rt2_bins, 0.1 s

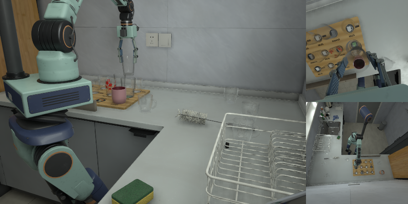R 527 297 236, 0 0 -100, 48 -88 1, 74. Base. Camera -273 -868 447, 61 73 -31, 76 -65 -1

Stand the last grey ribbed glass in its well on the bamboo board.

0 128 129 128 128 128 128 150 128 128 128
